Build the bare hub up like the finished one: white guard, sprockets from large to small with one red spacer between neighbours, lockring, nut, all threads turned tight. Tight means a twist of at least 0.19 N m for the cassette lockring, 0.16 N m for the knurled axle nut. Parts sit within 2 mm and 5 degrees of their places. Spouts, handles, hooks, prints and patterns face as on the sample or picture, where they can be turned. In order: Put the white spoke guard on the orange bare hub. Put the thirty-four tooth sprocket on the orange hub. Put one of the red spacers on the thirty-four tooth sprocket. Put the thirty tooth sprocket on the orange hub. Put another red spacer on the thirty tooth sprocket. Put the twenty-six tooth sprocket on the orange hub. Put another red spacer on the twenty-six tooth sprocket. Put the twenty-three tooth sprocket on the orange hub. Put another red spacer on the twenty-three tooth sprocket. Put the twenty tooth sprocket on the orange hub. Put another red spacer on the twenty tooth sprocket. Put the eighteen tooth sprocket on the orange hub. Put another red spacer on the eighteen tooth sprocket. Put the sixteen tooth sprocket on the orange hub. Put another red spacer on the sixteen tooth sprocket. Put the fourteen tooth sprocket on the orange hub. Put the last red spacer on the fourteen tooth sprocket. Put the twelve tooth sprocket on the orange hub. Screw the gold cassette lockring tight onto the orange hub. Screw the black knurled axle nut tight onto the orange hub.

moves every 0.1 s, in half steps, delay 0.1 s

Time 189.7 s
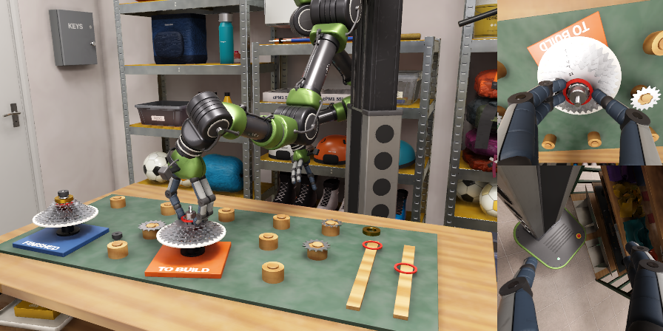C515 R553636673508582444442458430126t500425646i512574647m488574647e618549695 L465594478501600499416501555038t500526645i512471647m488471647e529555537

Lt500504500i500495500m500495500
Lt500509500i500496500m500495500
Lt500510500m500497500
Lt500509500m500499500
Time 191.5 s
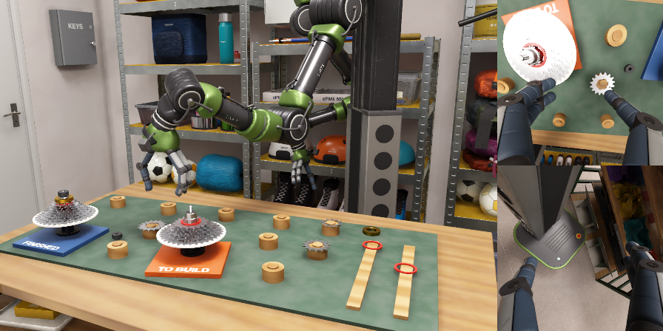C515 R553636673508582444442458430126t500425646i512574647m488574647e618549695 L444584500501600499406501535072t500545645i512456647m488456647e522557549

L456592553500486502500
L474602532500492502500
L491590515500496502500
L499564506
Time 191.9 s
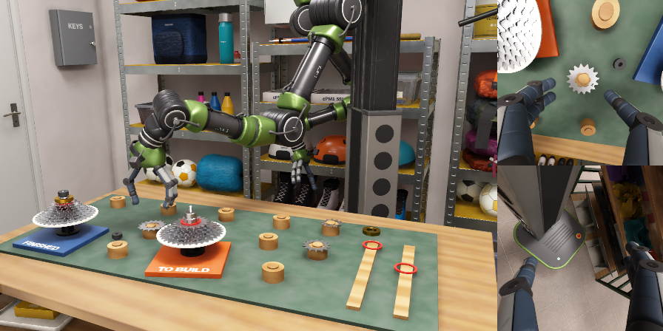C515 R553636673508582444442458430126t500425646i512574647m488574647e618549695 L436600509501600500404501527072t500545645i512456647m488456647e522559554

L502534502
hold
hold
hold
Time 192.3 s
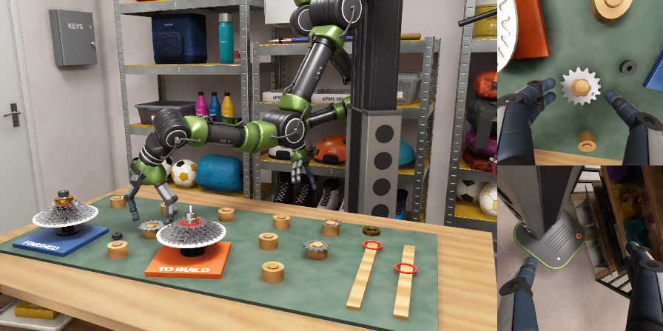C515 R553636673508582444442458430126t500425646i512574647m488574647e618549695 L436607509501600500403501526072t500545645i512456647m488456647e523560554

hold
L502506502
L502514502
L502520502
L502518502
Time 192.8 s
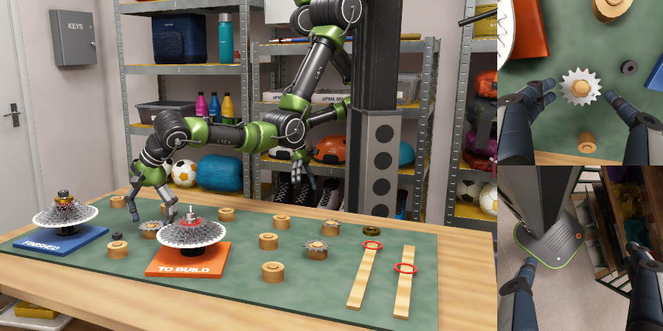C515 R553636673508582444442458430126t500425646i512574647m488574647e618549695 L436608509501600500403501526072t500545645i512456647m488456647e523560555

L502514502
L502508502
hold
hold
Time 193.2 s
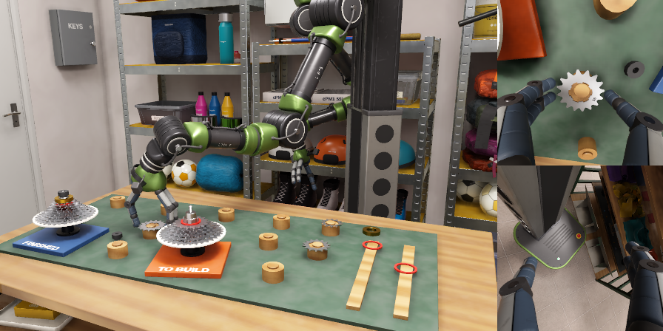C515 R553636673508582444442458430126t500425646i512574647m488574647e618549695 L436611509501600500403501526072t500545645i512456647m488456647e523560555

hold
L502498500t500495500i500508500m500508500
Li500510500m500510500
Lt500495500i500505500m500505500
Lt500499500m500505500
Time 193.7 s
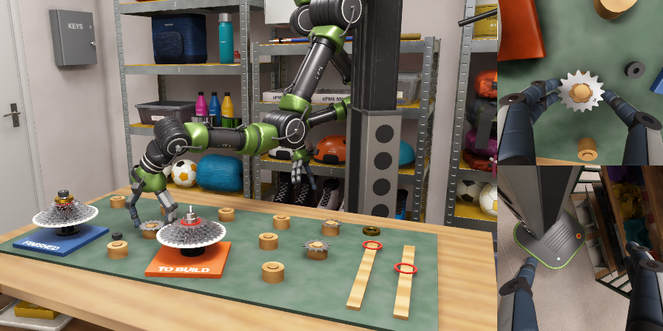C515 R553636673508582444442458430126t500425646i512574647m488574647e618549695 L436611509501600500403501526063t500542645i512461647m488462647e523560555

Lt500496500i500501500m500501500
Lt500494499i500504499m500503499
hold
Li500505499m500504499
Lt500495500m500505500
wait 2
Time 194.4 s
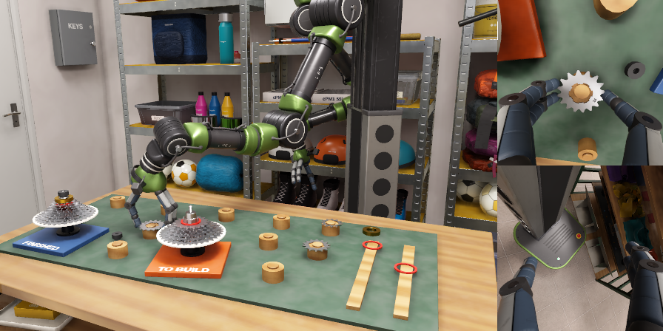C515 R553636673508582444442458430126t500425646i512574647m488574647e618549695 L436611509501600500403501526062t500541645i512462646m488462647e523560555

L500484498
L499466492
L499430486494504501500
L502402478488512500500
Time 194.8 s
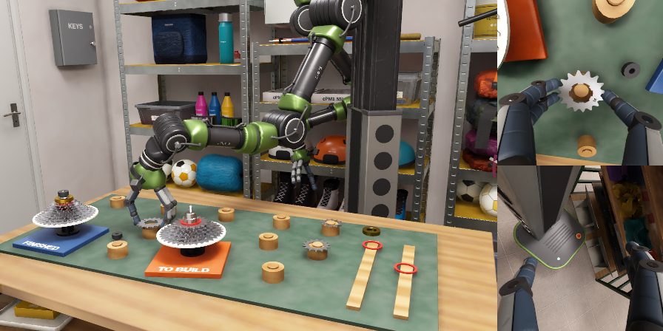C515 R553636673508582444442458430126t500425646i512574647m488574647e618549695 L436606508501600499404501526062t500541645i512462646m488462647e522559554

L505388460474524499500
L507394440460536499500
L507414428450546497500
L504430423444552496500
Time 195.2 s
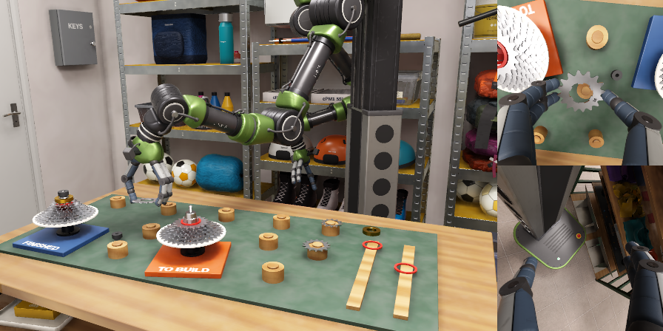C515 R553636673508582444442458430126t500425646i512574647m488574647e618549695 L436588498499598478410509543062t500541645i512462646m488462647e520557551

L502444425444554494500
L499452429445554492500
L496456434445554490500
L491458437445556488500
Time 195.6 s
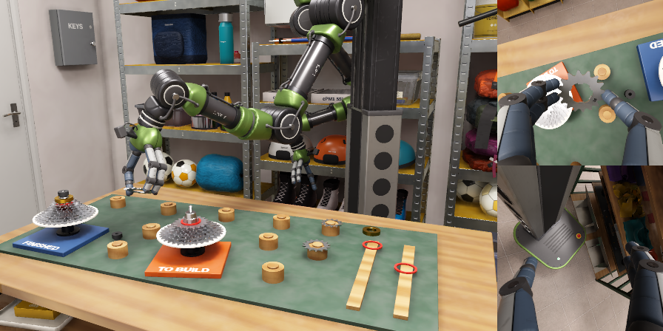C515 R553636673508582444442458430126t500425646i512574647m488574647e618549695 L436579484491585448429531564062t500541645i512462646m488462647e519556550

L490460445448558486500
L489464451450558485500
L487466459450558483500
L486468465451558481500
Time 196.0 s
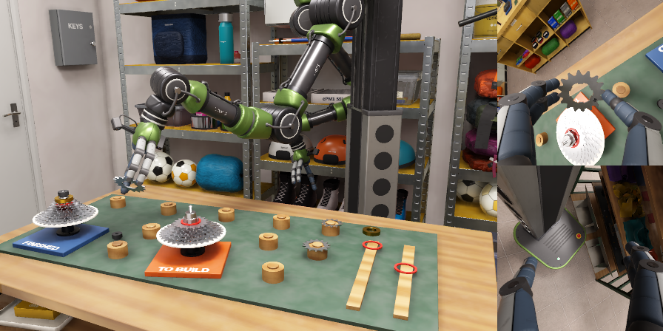C515 R553636673508582444442458430126t500425646i512574647m488574647e618549695 L433573474476567430458558570062t500541645i512462646m488462647e519556549

L485470471453560477500
L484474477456560476500
L485476483458560474500
L486480489458560474500
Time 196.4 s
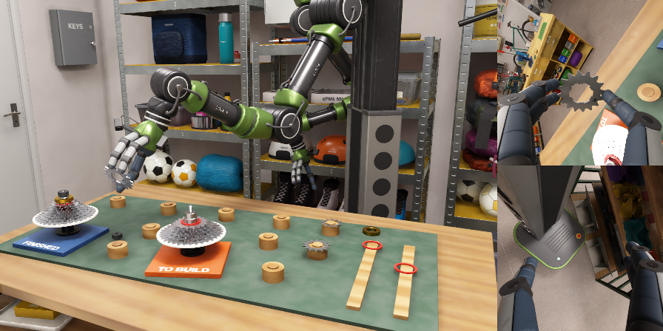C515 R553636673508582444442458430126t500425646i512574647m488574647e618549695 L430568469458552426492579560062t500541645i512462646m488462647e519555549

L487482496460560472500
L488488500461562470500
L491492504463562467500
L494496509466562465500
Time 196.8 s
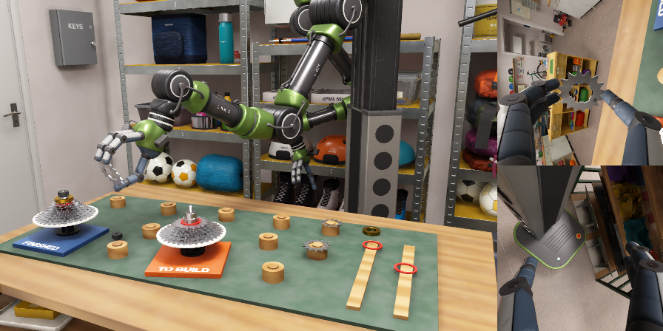C515 R553636673508582444442458430126t500425646i512574647m488574647e618549695 L427566468440544434526589536062t500541645i512462646m488462647e520556549

L497500514468560464500
L501504514468560462500
L507510518471560460500
L511514518473560458500
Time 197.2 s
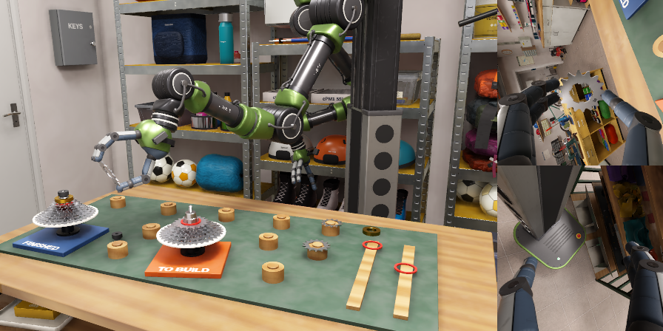C515 R553636673508582444442458430126t500425646i512574647m488574647e618549695 L426567471429549450555584504062t500541645i512462646m488462647e520556548

L519518520475560459500
L523520520475560457500
L531524520478560455500
L537524519480560452500
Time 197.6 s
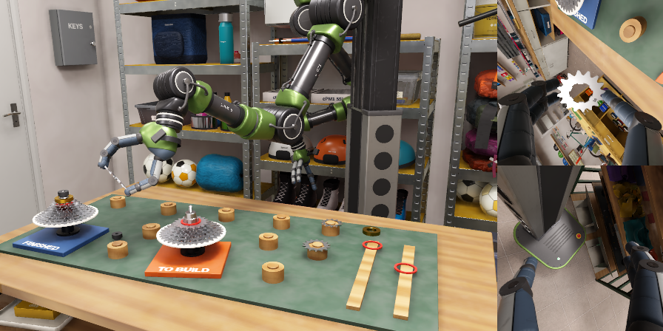C515 R553636673508582444442458430126t500425646i512574647m488574647e618549695 L430571474428562468569565469062t500541645i512462646m488462647e520556548

L544526516483558450500
L550524515485558448500
L556524514487558449500
L563522512487556447500
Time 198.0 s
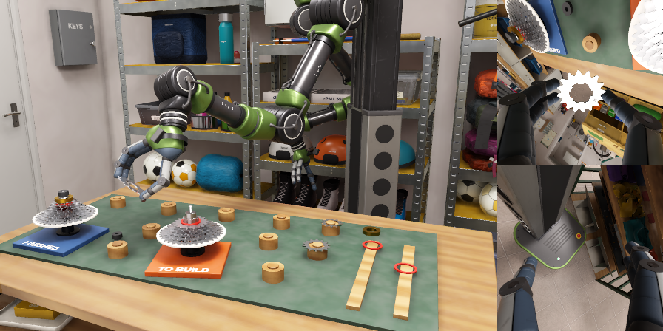C515 R553636673508582444442458430126t500425646i512574647m488574647e618549695 L438576477442580486569539439062t500541645i512462646m488462647e520556548

L570520509490556445500
L574518507492554444500
L579512504494554444500
L583512503496552442500
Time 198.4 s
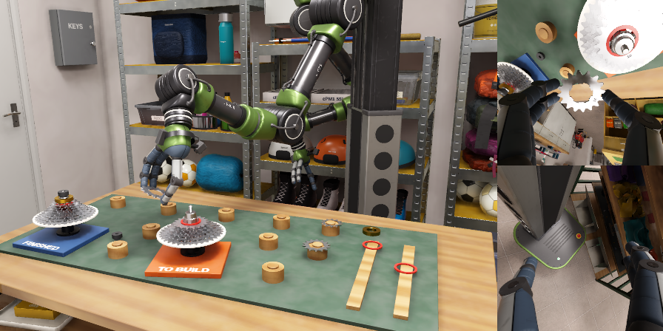C515 R553636673508582444442458430126t500425646i512574647m488574647e618549695 L451580479469595496553514417062t500541645i512462646m488462647e521556547

L581522501500548445500
L573536499501542451500
L551546499500528467500
L526544501499514484500
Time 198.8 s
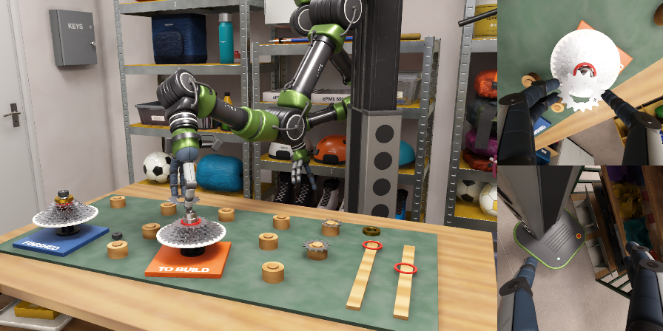C515 R553636673508582444442458430126t500425646i512574647m488574647e618549695 L464586478497600501532502405062t500541645i512462646m488462647e522557548

L508530503
hold
hold
L502498502
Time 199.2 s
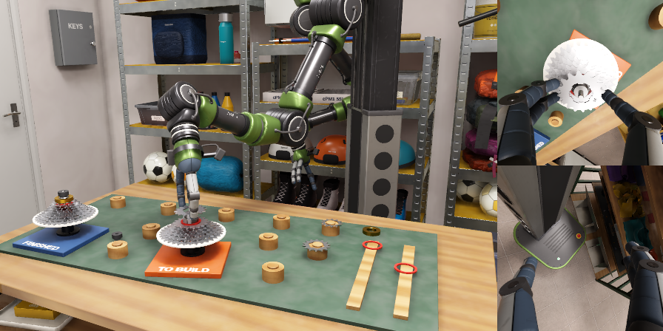C515 R553636673508582444442458430126t500425646i512574647m488574647e618549695 L465590478500600501530501405062t500541645i512462646m488462647e523558549

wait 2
L502504502500502500500
L502510502
L502514502
L502510502
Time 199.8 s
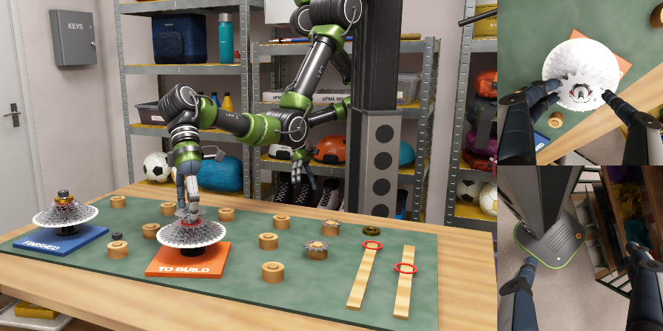C515 R553636673508582444442458430126t500425646i512574647m488574647e618549695 L465592478500600501529501404062t500541645i512462646m488462647e523558549

hold
hold
hold
L504500503
L504502503
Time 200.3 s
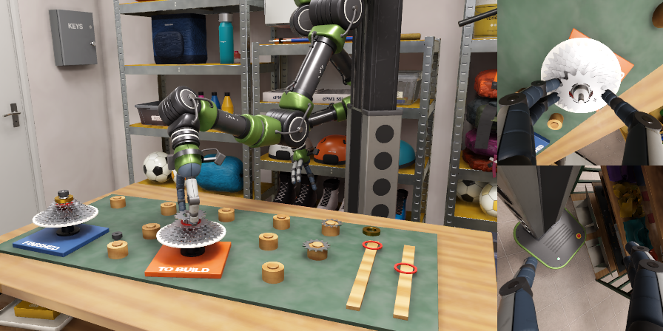C515 R553636673508582444442458430126t500425646i512574647m488574647e618549695 L465593478500600501529501404062t500541645i512462646m488462647e524558549

L504504503
L502504502
L502504502
L502504502t500496500i500503500m500503499
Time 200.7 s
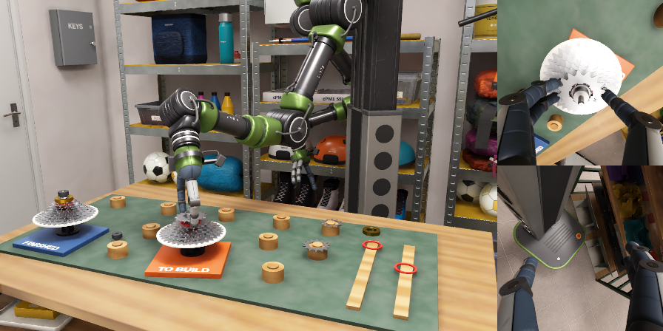C515 R553636673508582444442458430126t500425646i512574647m488574647e618549695 L465594478500600501529501404062t500541645i512462646m488462647e524558550

Lt500499500i500501500m500501500
Lt500501500i500499500m500499500
Lt500502500i500498500m500498500
Lt500503500i500496500m500496500
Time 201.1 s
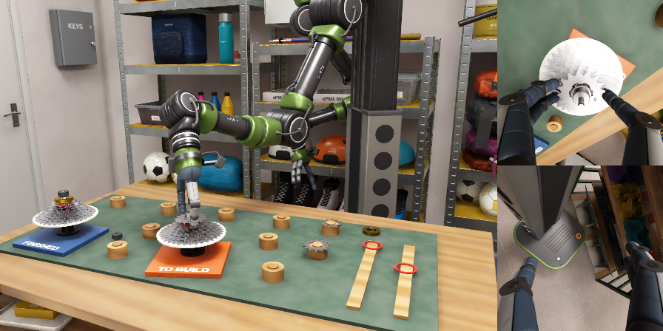C515 R553636673508582444442458430126t500425646i512574647m488574647e618549695 L465595478500600501529501404065t500543645i512461646m488461647e524558550

Lt500504500i500496500m500496500
Lt500502500i500496500m500495500
Li500497500m500497500
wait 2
L502490502
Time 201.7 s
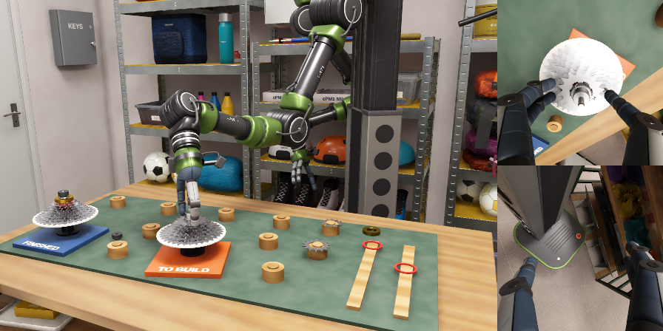C515 R553636673508582444442458430126t500425646i512574647m488574647e618549695 L465595478500600501529501404072t500545645i512456646m488456647e524558550

L504480501
L514466499500498500500
L532458494500496500500t500495500i500504500m500504500
L567466488500492500500i500505500m500505500
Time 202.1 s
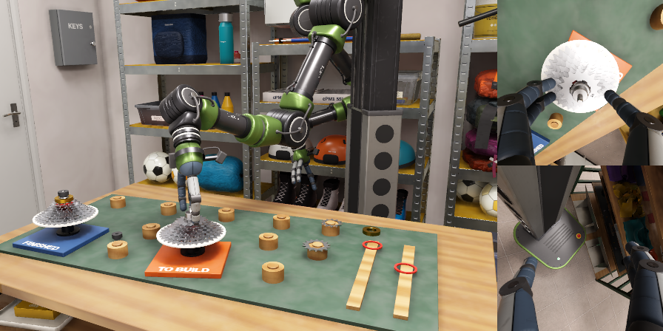C515 R553636673508582444442458430126t500425646i512574647m488574647e618549695 L467590478500600501530501405071t500545645i512456646m488456647e524558549

L603478480500488500500t500495500i500505500
L626490476500484500500t500495500i500505500m500505500
L633496474500484500500t500495500i500505500m500505500
L633498474500484500500t500499500i500501500m500501500
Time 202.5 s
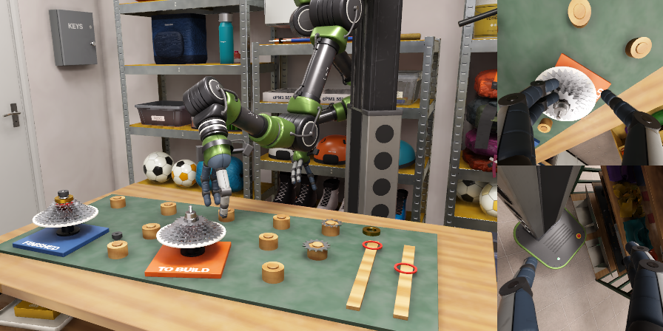C515 R553636673508582444442458430126t500425646i512574647m488574647e618549695 L487587474499600501538501408059t500538645i512462646m488462647e534563550

L633498474500484500500t500495500i500504500m500504500
L633498474500484500500t500499500i500501500m500501500
L633498475500484500500t500495500i500504500m500504500
L633500475500484498500t500499500i500501500m500501500
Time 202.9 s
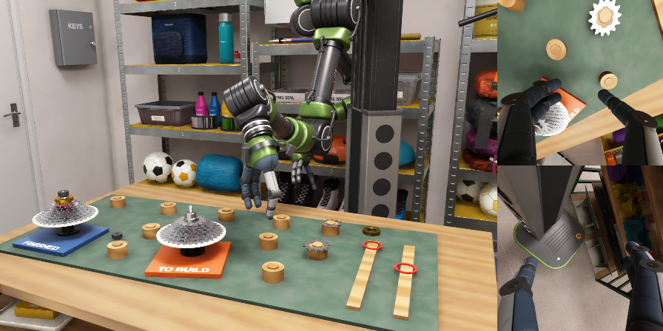C515 R554636673508582444442458430126t500425646i512574647m488574647e618549695 L510588469499600501547501412054t500536645i512465646m488465647e544566552

L633498474500484498500t500500501
L631502473500484498500t500501500
L631502473500482500500t500501500
L631508475500484500500
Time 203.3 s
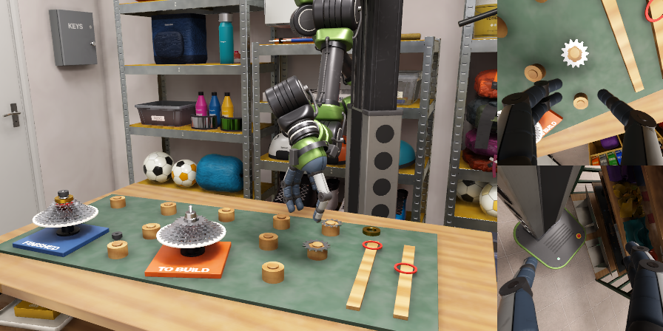C515 R554636673508582444442458430126t500425646i512574647m488574647e618549695 L533588464499600501556502417053t500535646i512466646m488466647e551567552

L631512475500484500500
L631518475498484498500
L629526475498484498500
L624538476498484498500
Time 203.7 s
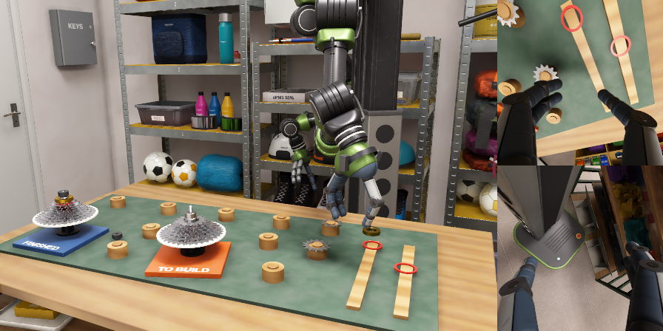C515 R554636673508582444442458430126t500425646i512574647m488574647e618549695 L556591459499600501563502423053t500536646i512466646m488466647e558568551

L616552477500486500500
L599570482500488500500
L580584486500490500500
L550578493
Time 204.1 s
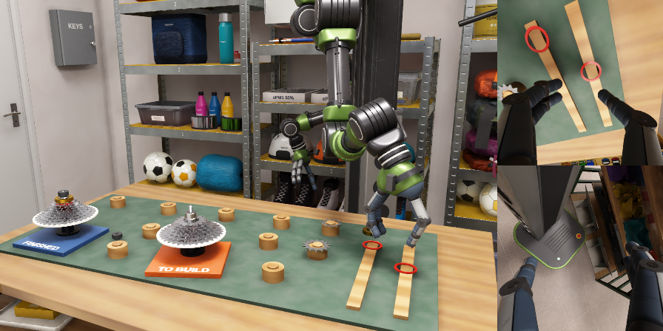C515 R554636673508582444442458430126t500425646i512574647m488574647e618549695 L575603456498600502569503428053t500536646i512466646m488466647e563568551

L525560496498496498500
L508532499
L502514502
hold
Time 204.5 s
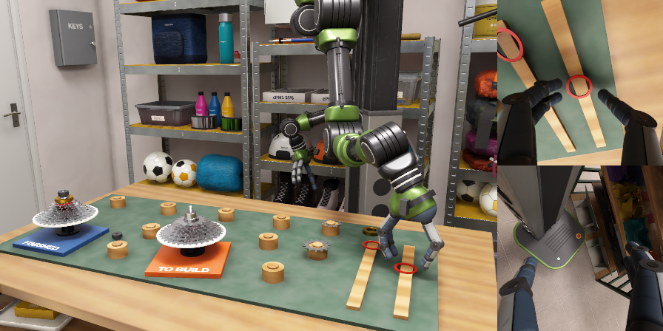C515 R554636673508582444442458430126t500425646i512574647m488574647e618549695 L578611455499600501571502429053t500536646i512466646m488466647e564568552

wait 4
L498498502
hold
hold
hold
L500506502t500498500i500501500m500502500
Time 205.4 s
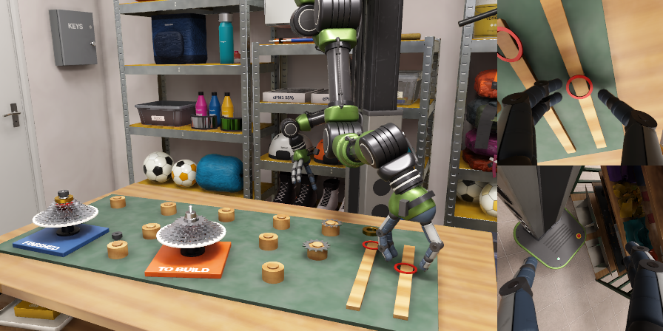C515 R554636673508582444442458430126t500425646i512574647m488574647e618549695 L578611455499600501571501429053t500536646i512466646m488466647e564568552

L500514502t500494499i500504499m500504499
L500520502t500498500i500501500m500502500
L500520502t500495499i500504499m500504499
L499514504t500501500i500500501m500500501
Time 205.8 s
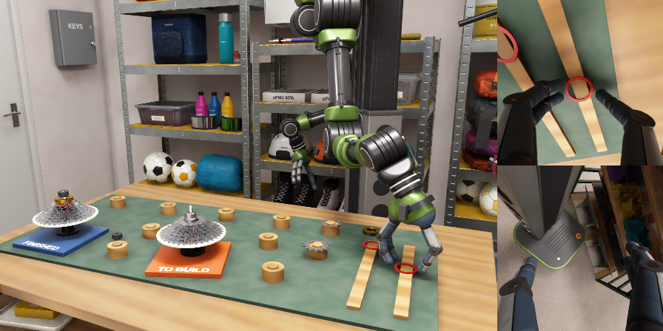C515 R554636673508582444442458430126t500425646i512574647m488574647e618549695 L578614455499600501571501429047t500532645i512468646m488468646e564568552

L499508504
hold
hold
hold
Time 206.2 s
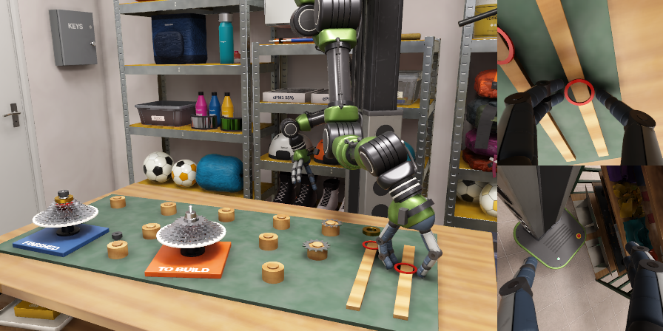C515 R554636673508582444442458430126t500425646i512574647m488574647e618549695 L578615455499600501571501429048t500533645i512468647m488468647e564568553

Lt500496500i500506499m500506499
hold
Li500505500
Lt500496500i500504500m500505500
Lt500501500i500504500m500505500
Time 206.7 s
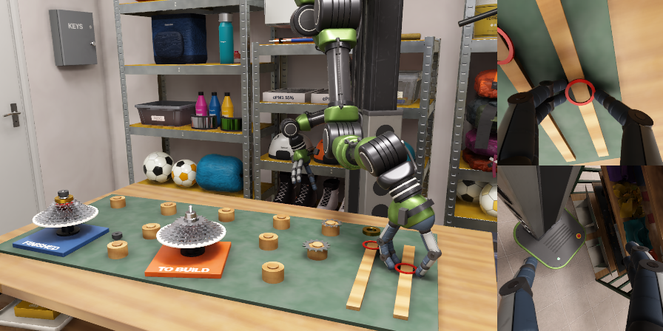C515 R554636673508582444442458430126t500425646i512574647m488574647e618549695 L578615455499600501571501429039t500529645i512473647m488473647e564568553

Lt500499500i500501500m500501500
Lt500496499i500502499m500502499
Lt500493499m500502499
Li500503499m500503499
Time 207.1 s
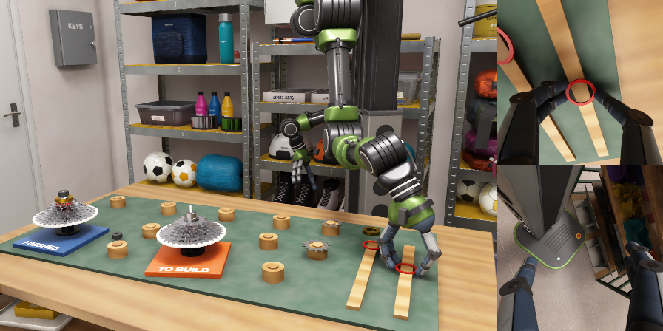C515 R554636673508582444442458430126t500425646i512574647m488574647e618549695 L578615455499600501571501429038t500529645i512474646m488474647e564568553

Lt500496499
Lt500497500i500502500
hold
hold
L498466502
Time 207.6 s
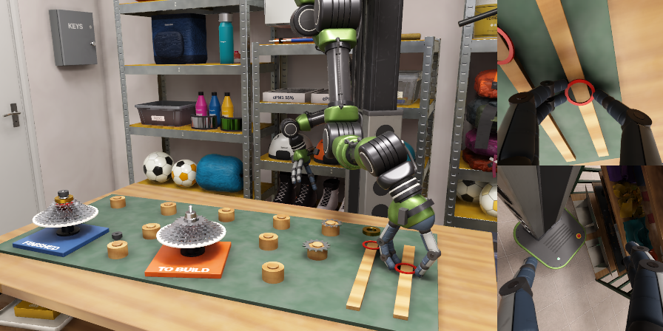C515 R554636673508582444442458430126t500425646i512574647m488574647e618549695 L578615455499600501571501429037t500528645i512474646m488473647e564568553

L494432501
L481398505
L464388510500502500500
L438390515
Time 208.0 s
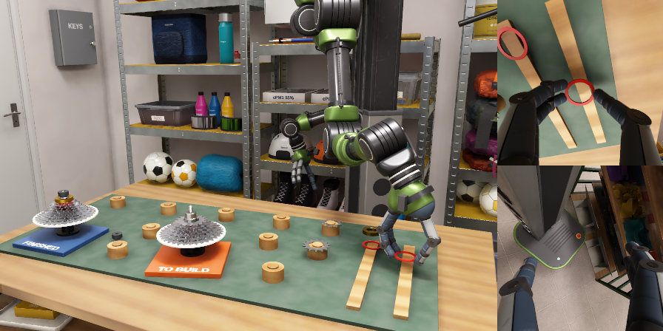C515 R554636673508582444442458430126t500425646i512574647m488574647e618549695 L576604455499600501571501429038t500528646i512474646m488473647e563568551

L417402519500504500500t500495498i500504499m500505499
L398422524
L385440526502504500500
L377454528502504502500t500495499m500506499
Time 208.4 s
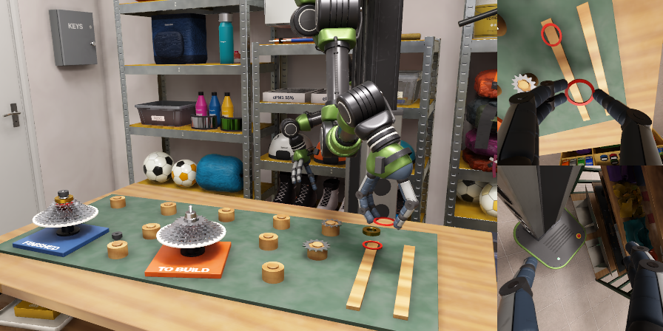C515 R554636673508582444442458430126t500425646i512574647m488574647e618549695 L562587458499600500569501428037t500528645i512474646m488473647e558567549

L375466528502506500500
L373474530
L373482530500506500500t500496500m500505499
L371488529t500497500i500503500m500504499
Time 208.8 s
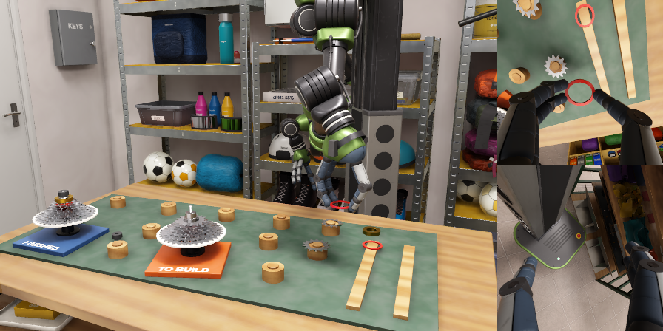C515 R554636673508582444442458430126t500425646i512574647m488574647e618549695 L539582463500600501567501426037t500528645i512474646m488474647e550566548

L371494529500506502500
L370496531t500496499i500502500
L370498531500504502500
L371496529500504502500
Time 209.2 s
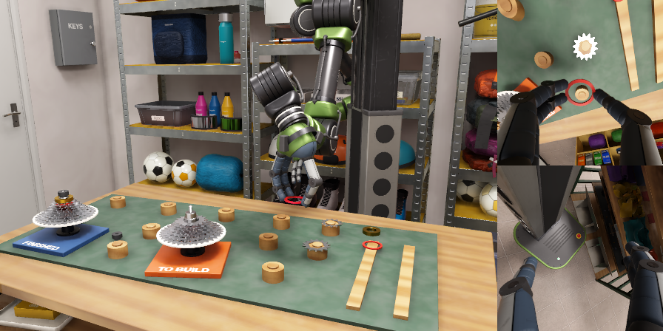C515 R554636673508582444442458430126t500425646i512574647m488574647e618549695 L516581468499600501565501424037t500528645i512474647m488474646e542564547

L373498530500506500500
L373498530
L372498531502506500500
L371498529
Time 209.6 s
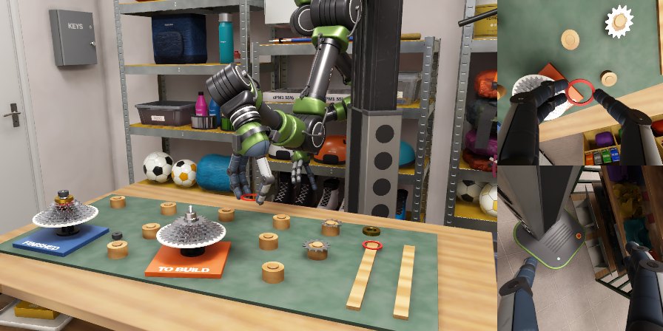C515 R554636673508582444442458430126t500425646i512574647m488574647e618549695 L493581472500600501563501422037t500528645i512474647m488474646e531560546

L373502530500506502500
L383518527
L400536524500504502500t500495499i500503499
L436546517m500505499
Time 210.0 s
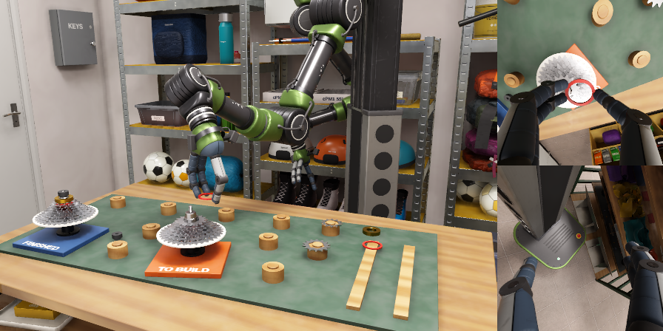C515 R553636673508582444442458430126t500425646i512574647m488574647e618549695 L471583477500600501560501420037t500528645i512474647m488474646e520554545

L472544509t500494499
L495528503
Lt500496499i500502500m500504499
L504502503
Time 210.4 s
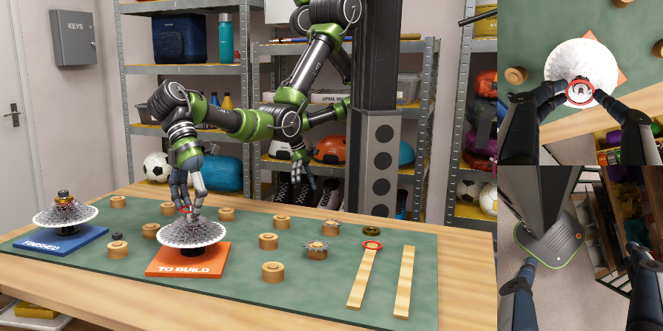C515 R553636673508582444442458430126t500425646i512574647m488574647e618549695 L465590478499600501560502420037t500528645i512474646m488474647e519554546

hold
hold
hold
hold
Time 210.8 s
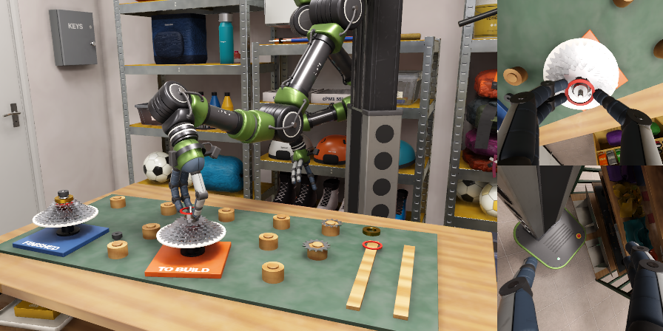C515 R553636673508582444442458430126t500425646i512574647m488574647e618549695 L465590478499600501560502420037t500528645i512474647m488474647e519554546

L504496501
L506496501
hold
hold
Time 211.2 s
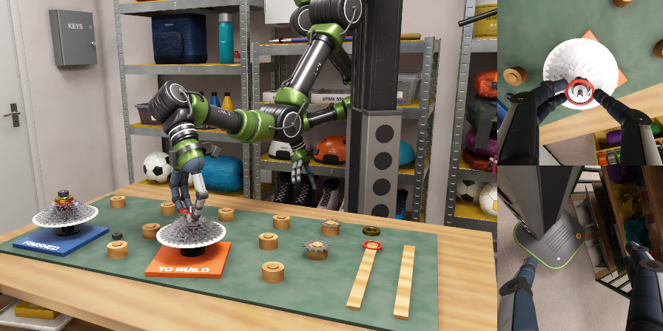C515 R553636673508582444442458430126t500425646i512574647m488574647e618549695 L466590478499600501560502420037t500528645i512474647m488474647e519554546

L502498502
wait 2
L502504502
L502512502
L502514502
L502510502
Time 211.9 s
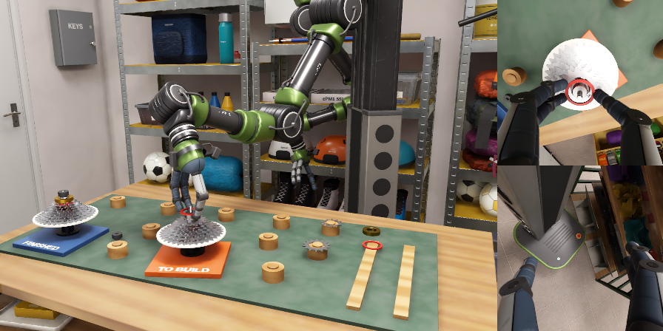C515 R553636673508582444442458430126t500425646i512574647m488574647e618549695 L465591478499600501560502420037t500528645i512474647m488474647e520554546

L502504502
hold
hold
hold
